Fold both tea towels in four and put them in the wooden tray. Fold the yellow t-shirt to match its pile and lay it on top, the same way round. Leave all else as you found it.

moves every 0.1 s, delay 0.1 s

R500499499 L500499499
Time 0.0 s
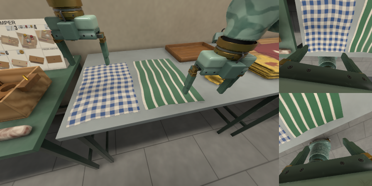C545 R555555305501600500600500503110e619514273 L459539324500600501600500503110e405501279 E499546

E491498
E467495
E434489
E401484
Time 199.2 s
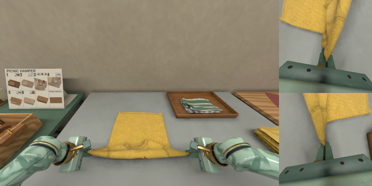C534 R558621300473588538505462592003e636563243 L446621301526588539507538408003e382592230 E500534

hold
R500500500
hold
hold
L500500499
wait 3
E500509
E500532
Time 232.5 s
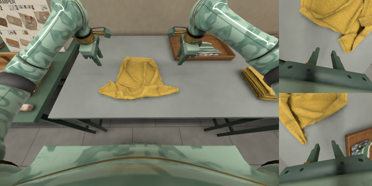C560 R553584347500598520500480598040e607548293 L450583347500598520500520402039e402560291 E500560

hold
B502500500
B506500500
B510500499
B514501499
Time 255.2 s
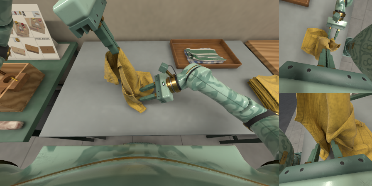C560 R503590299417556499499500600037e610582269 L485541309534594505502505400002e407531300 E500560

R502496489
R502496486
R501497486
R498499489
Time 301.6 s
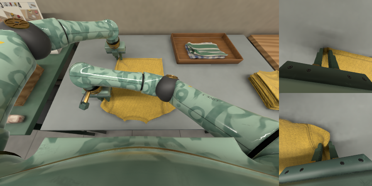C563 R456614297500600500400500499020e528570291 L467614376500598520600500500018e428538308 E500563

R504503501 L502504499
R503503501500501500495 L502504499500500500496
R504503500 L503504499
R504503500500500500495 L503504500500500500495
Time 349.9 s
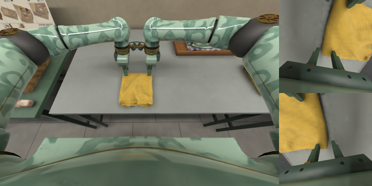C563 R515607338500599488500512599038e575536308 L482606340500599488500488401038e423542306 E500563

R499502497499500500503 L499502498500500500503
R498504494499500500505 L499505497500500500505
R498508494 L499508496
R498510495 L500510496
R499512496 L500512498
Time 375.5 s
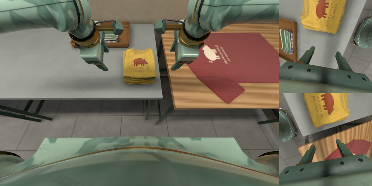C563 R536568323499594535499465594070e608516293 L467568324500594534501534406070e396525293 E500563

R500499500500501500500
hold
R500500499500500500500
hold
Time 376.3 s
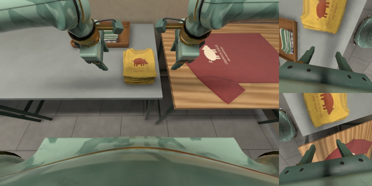C563 R536568323500594534500466594070e608516293 L467568324500594535501535406070e396525293 E500563

hold
hold
hold
hold
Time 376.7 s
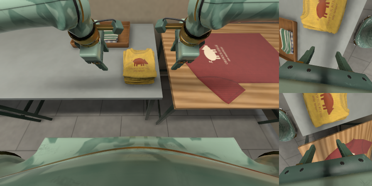C563 R536568323500594534500466594070e608516293 L467568324500594535501535406070e396525293 E500563

done
